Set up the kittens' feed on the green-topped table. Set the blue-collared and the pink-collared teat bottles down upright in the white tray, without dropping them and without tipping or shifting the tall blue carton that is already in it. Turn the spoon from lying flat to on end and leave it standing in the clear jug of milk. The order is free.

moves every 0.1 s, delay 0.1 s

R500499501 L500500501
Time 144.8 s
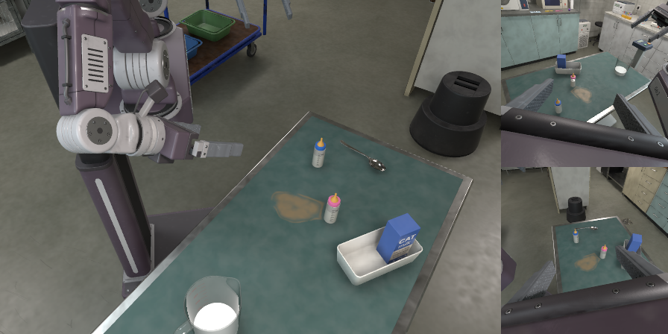C546 R486632398563555554573481434110e442554410 L514628514525546415403510477110e456554551

R500501501 L500502501
R500507501e500508500 L500507501e500508500
R500515501e500516500 L500515501e499516500
R500521501e500522500 L500521500e500522500
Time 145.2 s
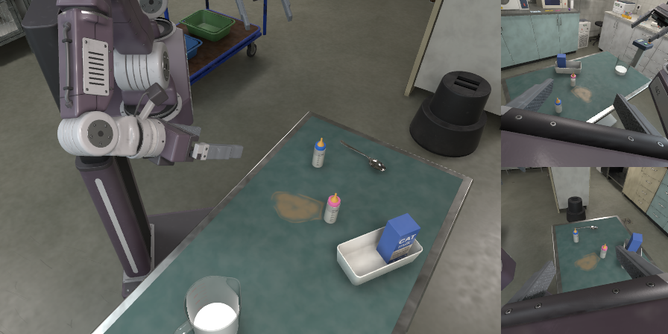C546 R485635398563555554573481434110e442557410 L514631514525546415403510477110e456557551

R500526501e500523498 L500526500e502523501
R500526501e500523497 L499526501e503523501
R500522500e500522499 L499523501e501522501
R500521500e500521500 L500521501e500522500
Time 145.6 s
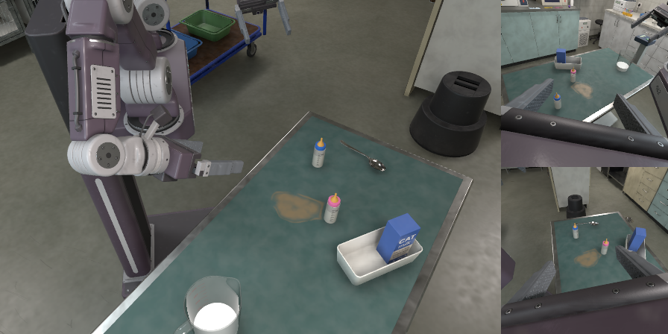C546 R486646398563555554573481434110e442567409 L514642514525546415403510477110e457567552

R499521501e500521501 L500521501e500522500
R500521501e500521501 L500521501e500522500
R500520501e500521501 L500521501e499521500
R500520501e500521501 L500520501e499521500
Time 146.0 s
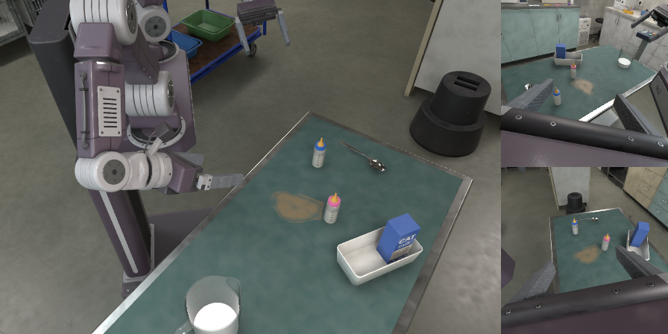C546 R486655398563555554573481434110e442576409 L514651514525546415403510477110e457576552

R500519501e500521501 L500519501e499521499
R500516500e500520503 L500516501e497520498
R500510500e500515504 L500510500e497515498
L499504500
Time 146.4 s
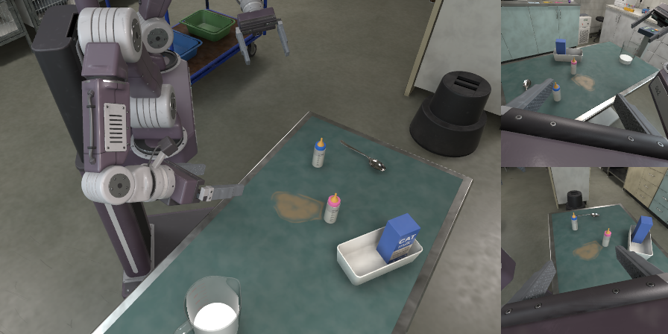C546 R486662397563555554573481434110e442584410 L514658514525546415403510477110e456584551

hold
hold
hold
hold
R506503508500501501494
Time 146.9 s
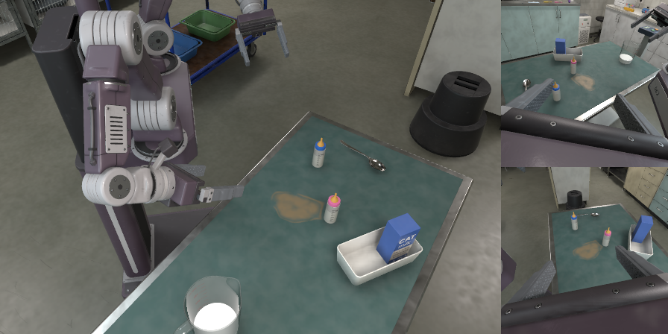C546 R486662398563555554573481434110e442584410 L514658514525546415403510477110e455584551

R513505516499503503500 L500500501
R523507525499504504500
R530509532498505505500
R536509536498506506500
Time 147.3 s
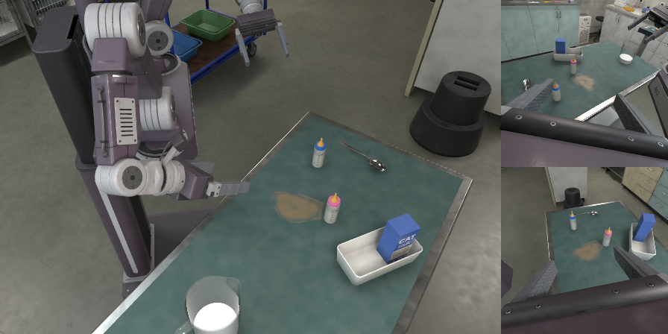C546 R493664405563558551571484431104e445581418 L514658514525546415403510476110e455584551

R538508538498507507500
R539507539498507507500
R539507539498507507500
R538506540499507507500
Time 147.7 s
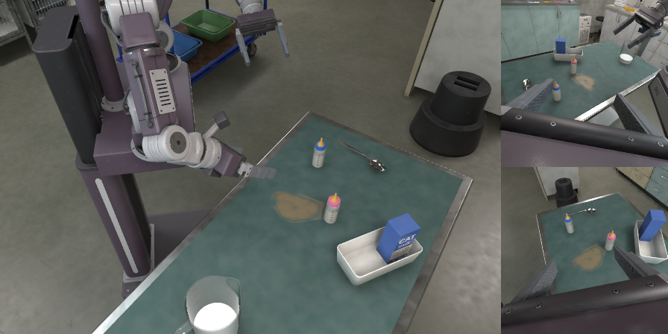C546 R509668421561566544566489425104e448577432 L514658514525546415403510476110e455584551

R537506541499507506500
R535506542499507506500
R533507543499507506500
R532508544498507506500
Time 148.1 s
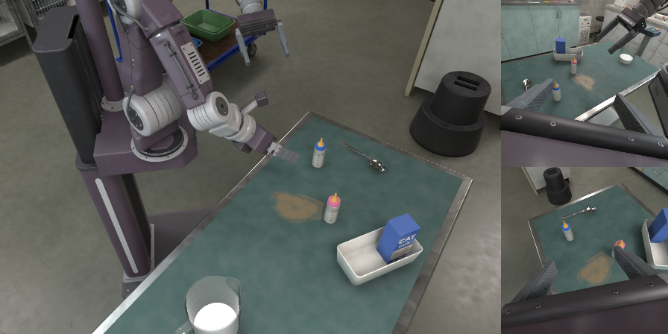C546 R524672438557574537559494419104e449576439 L514658515525546415403510476110e455584551

R530511545498506506500
R528515546499506506500
R525518545499507506500
R523523542499507506500
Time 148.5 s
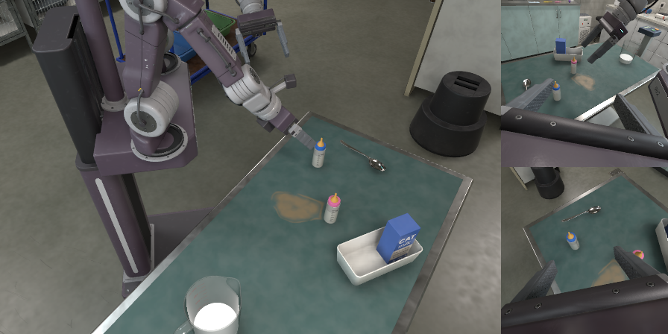C546 R536678456552580529552497414104e458578442 L514658515525546415403510476110e455584551

R521527537499506505500
R518527528500504504500
R515525519500502502500
R512520512
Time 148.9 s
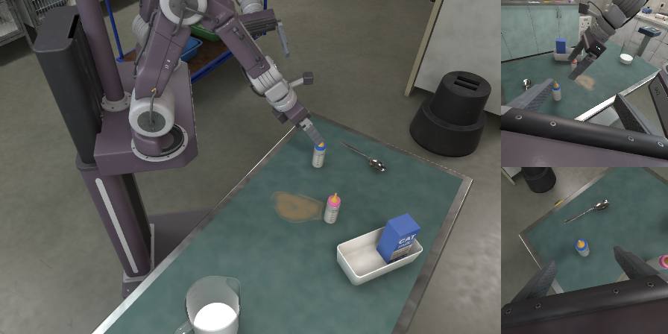C546 R544689470548584524545500411104e473583448 L514658515525546415403510476110e455584551

R510515507
R506507503
hold
R500499499500501500500
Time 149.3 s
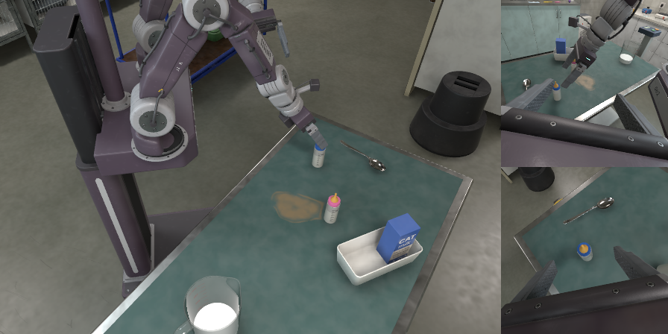C546 R548695473548584524545500411104e478586450 L514658515525546415403510476110e455584551

hold
hold
R499499500
hold
hold
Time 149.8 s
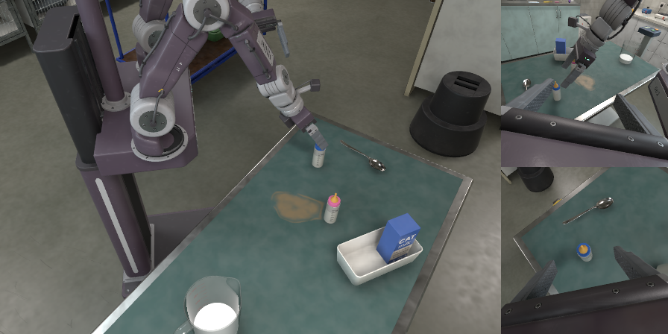C546 R548695473548585523544500410104e478586450 L514658515525546415403510477110e456584551

R498498500
hold
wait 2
R503506502
R507513504
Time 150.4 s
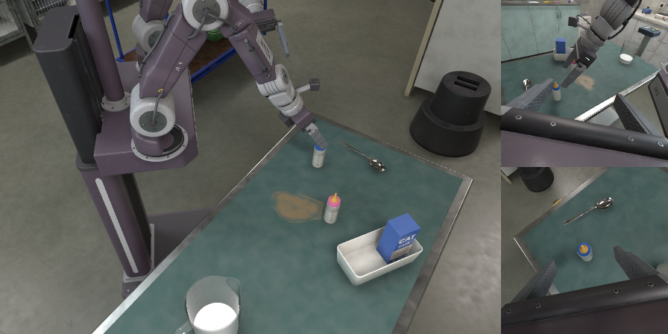C546 R548695473548585523544500410104e479586450 L514658515525546415403510477110e456584551

R512522507
R515527508
R515526508
R512522506
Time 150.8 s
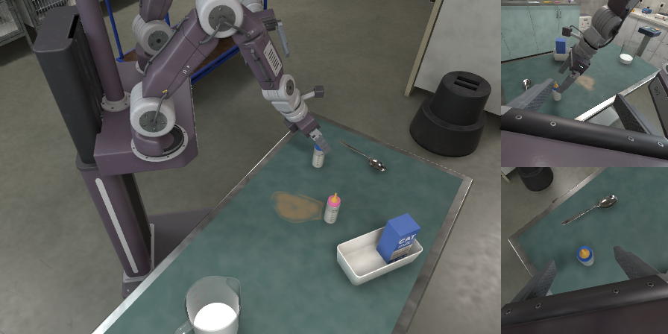C546 R553705476548585523544500410104e489594453 L514658515525546415403510476110e455584551

R509516504501499499500
R507511503
hold
R501501501
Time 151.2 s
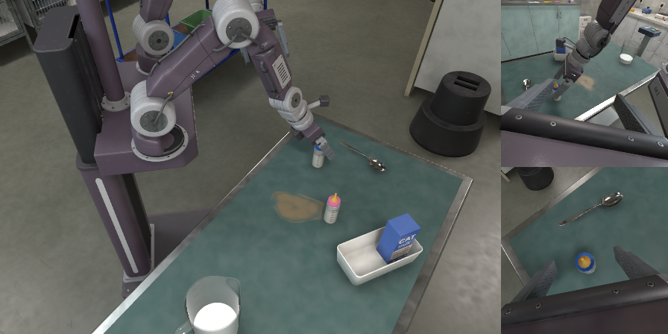C546 R557712478548584524545500411104e493599454 L514658515525546415403510476110e455584551

hold
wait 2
R499499499500500500460
R499499499500500500460
R499499500500500500460
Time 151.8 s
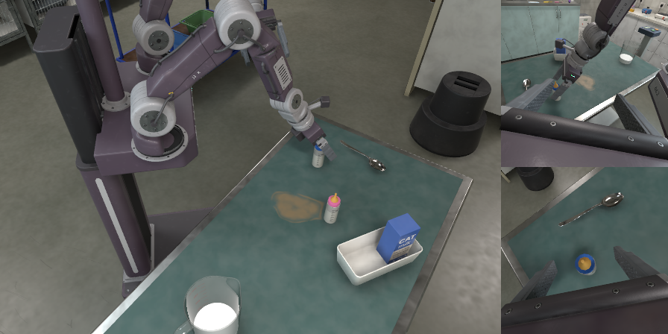C546 R557712478548584524545500411104e493599454 L514658515525546415403510477110e455584551

R499499500500500500460
R499499500500500500460
hold
hold
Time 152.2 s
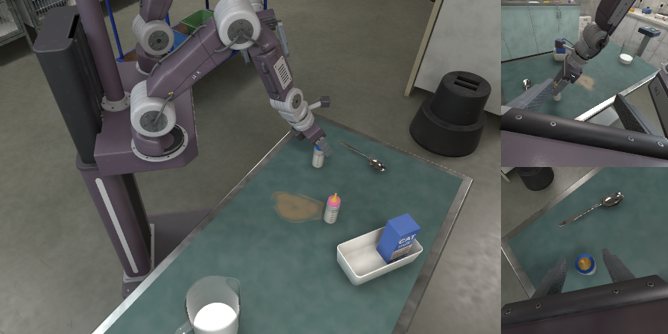C546 R557712478548584524545500411044e493599455 L514658515525546415403510477110e455584551

hold
R499495500
R499487500500500500495
R498475497500501499500
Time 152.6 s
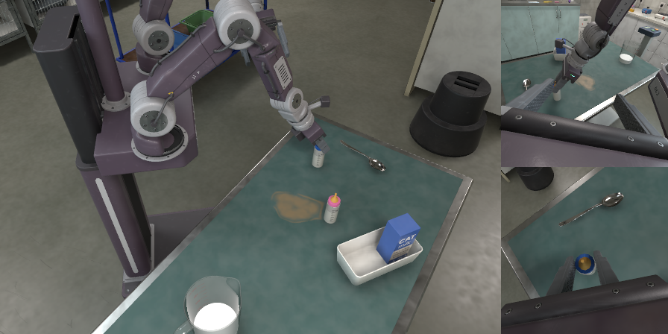C546 R557711478548584524545500411035e492597454 L514658515525546415403510477110e455584551

R496464492499503497500
R493458482499506496500
R490458471500508497500
R489461460500510497500
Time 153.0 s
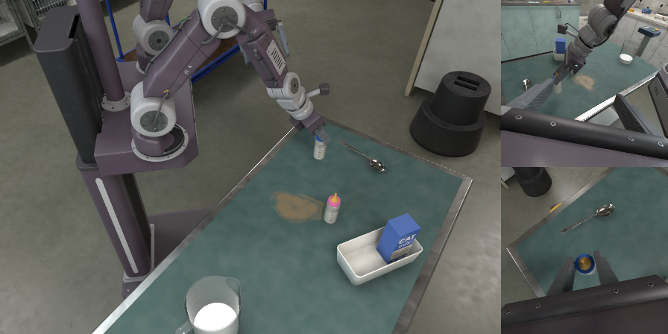C546 R555696473552583521540498408035e480587450 L514658515525546415403510477110e456584551

R490465453500511497500
R492470448501511497500
R494474445501511497500
R497478443501511497500
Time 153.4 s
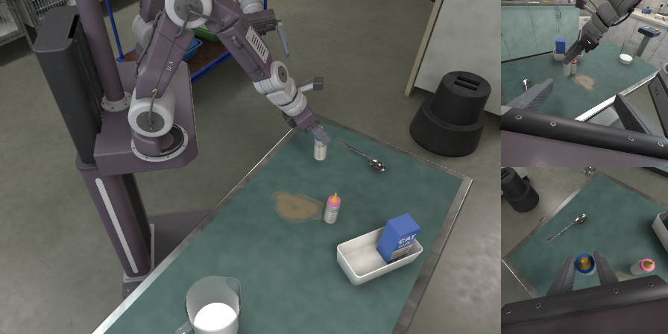C546 R552682454559580514526498403035e467580443 L514658515525546415403510477110e456584551

R500481442501511498500
R504485441502510499500
R507489441502510499500
R510493441501510500500
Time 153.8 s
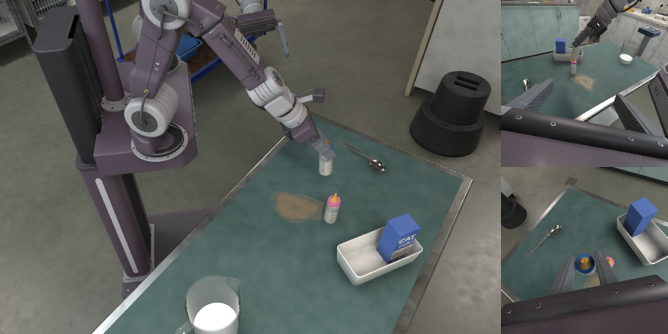C546 R552675430562578507512500401035e464580436 L514658515525546415403510477110e456584551

R514497441501510501500
R517502443501510503500
R520507444501511504500
R523513448500511504500
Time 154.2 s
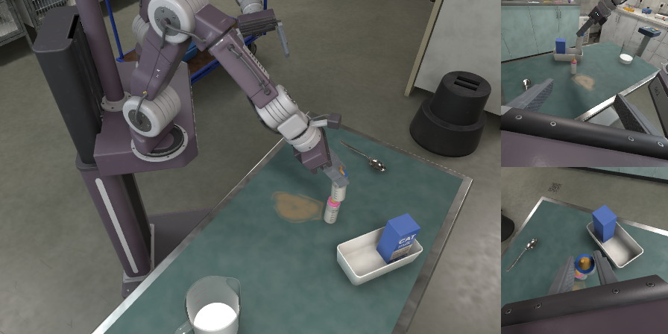C546 R558675406560580501498503400035e472585427 L514658515525546415403510476110e456584551

R524520453500511504500
R521525463499510503500
R515528474498508503500
R510527485498505502500
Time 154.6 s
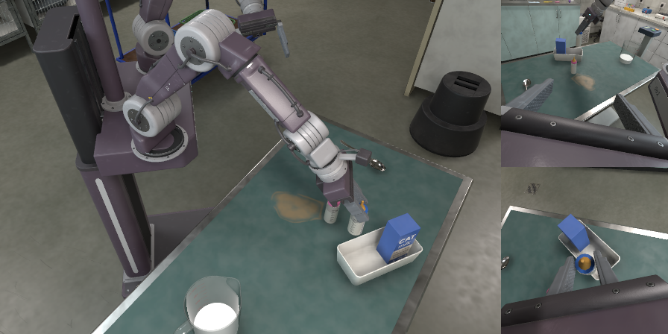C546 R568684388555583493483503401035e484595419 L515658514525546415403510476110e456584551

R505522494498503501500
R501515499499501501500
hold
hold
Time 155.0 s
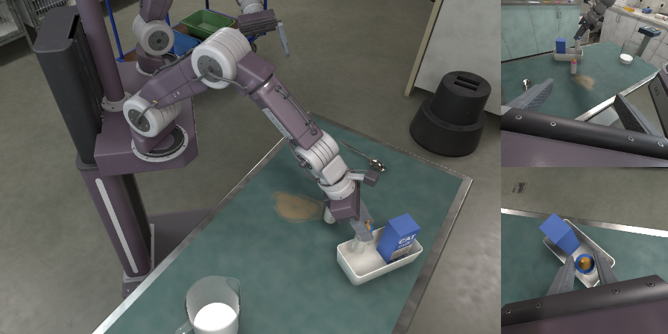C546 R570693385553584489480500402035e488599418 L514658514525546415403510476110e455584551

hold
hold
hold
R499500501
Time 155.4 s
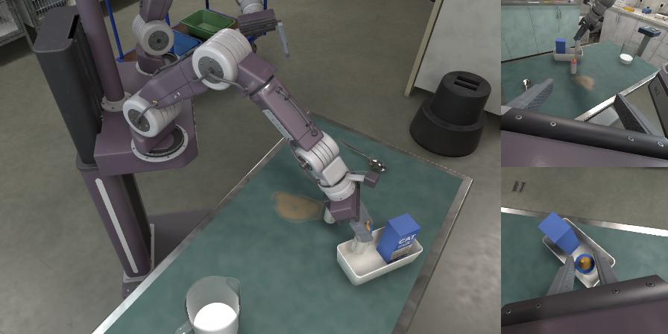C546 R570693385553584490480500402035e488599418 L514658514525546415403510477110e456584551

hold
R499499501
hold
hold
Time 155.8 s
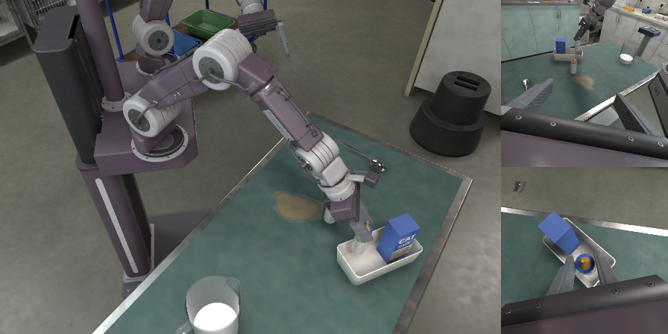C546 R570693385553584490480500402035e488599418 L514658514525546415403510477110e456584551

R499505501
R499514501
R499524501
R498529500
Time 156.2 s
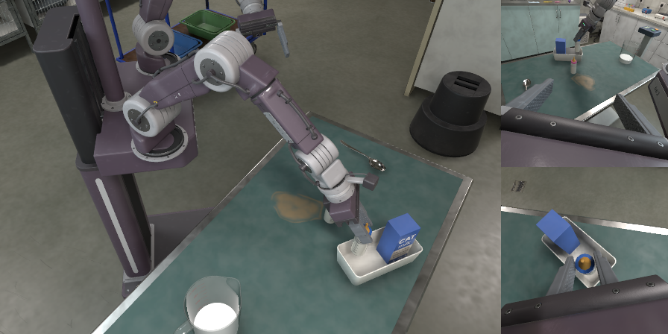C546 R570697385553584490480500402035e490602417 L514658514525546415403510476110e456584551

R498527500
R498522500
R498516501
R498512501
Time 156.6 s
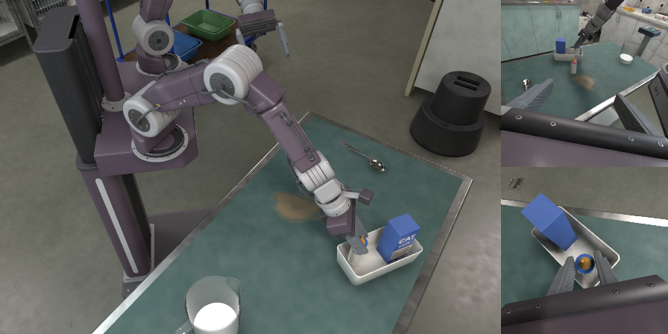C546 R570708385553584490480500402035e494607415 L514658514525546415403510476110e455584551

R499506500
hold
hold
R499499501500500500510
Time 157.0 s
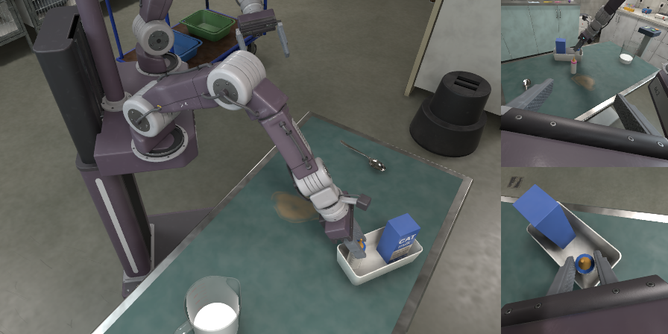C546 R570711385553584490480500402035e494608414 L514658514525546415403510477110e456584551

R499499501500500500509
hold
hold
hold
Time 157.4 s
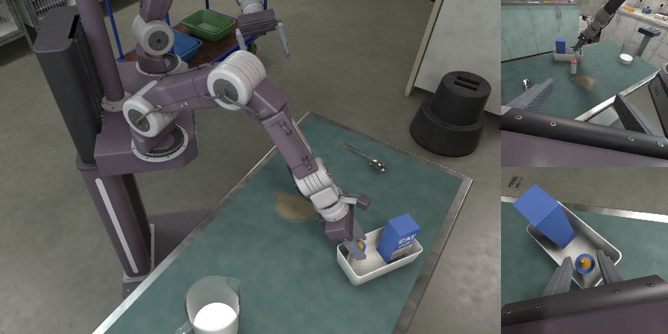C546 R570711385553584490480500402044e494608414 L514658514525546415403510477110e456584551

hold
R496491501
R492483502
R486472503
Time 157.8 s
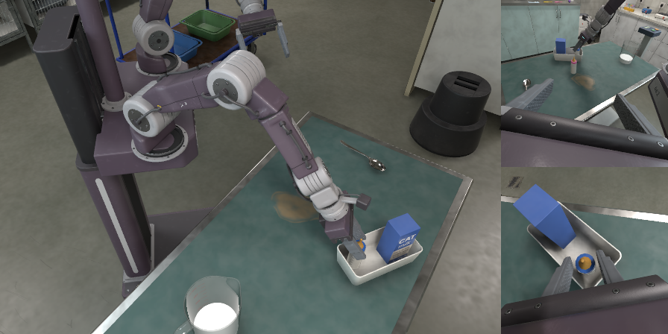C546 R569709386553584490480500402044e493605415 L515658514525546415403510477110e456584551

R482466505
R479464511500498499500
R476467518500495498500
R473473526500493497500
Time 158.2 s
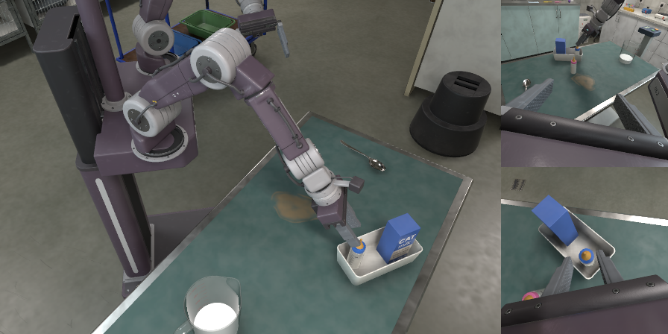C546 R562695389554584490482500402044e483594419 L514658514525546415403510477110e456584551

R472480532500492497500
R473487537500491497500
R474492539500490497500
R476497541500490496500
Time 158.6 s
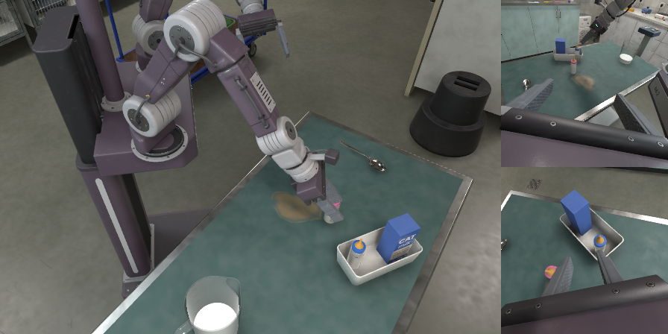C546 R551688402559581496493500400044e472585426 L514658514525546415403510477110e456584551

R479502542500491496500
R486510539500492497500
R493515532500493498500
R501517520500495499500
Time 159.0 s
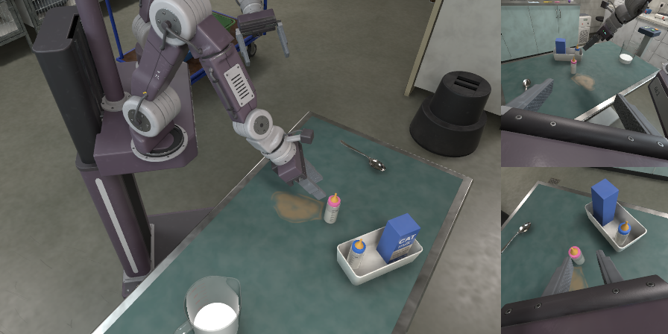C546 R544689418563578503505500400044e471583430 L514658515525546415403510477110e456584551

R506514510
R505509503
hold
R499499500
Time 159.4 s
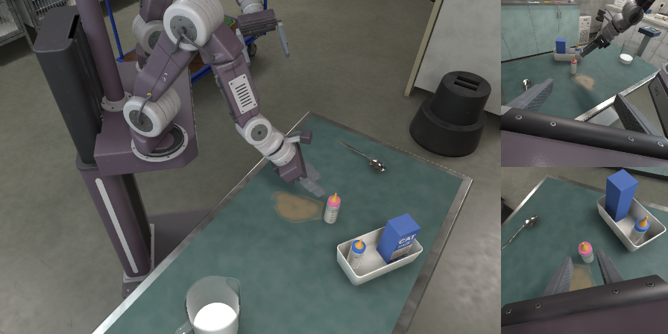C546 R546695421563578505508500400044e475586430 L514658514525546415403510476110e456584551

hold
hold
R503504501500500500540
R508510501500500500540
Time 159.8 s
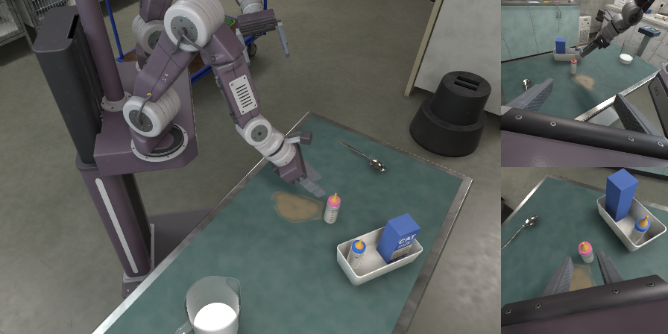C546 R546695422563577505508500400044e476586429 L514658515525546415403510477110e456584551

R514517501500500500540
R518521502500500499520
R519523502
R517522501
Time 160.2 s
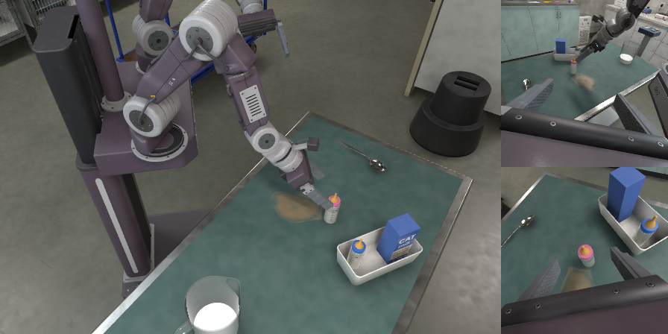C546 R553702422563577505508500400104e486593428 L514658515525546415403510476110e456584551

R515518501
R511514501
R508510501
R506507501
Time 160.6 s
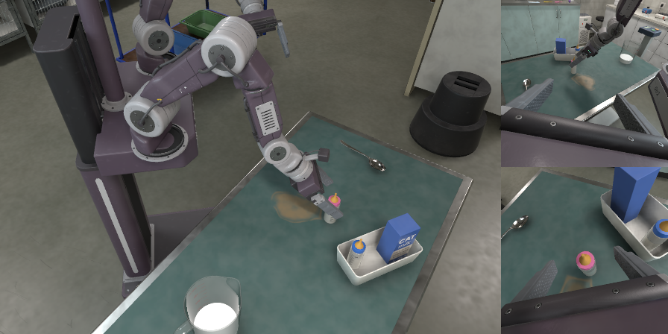C546 R559710423563577505508500400104e492599427 L514658515525546415403510476110e455584551

R503504501
hold
hold
R499499500
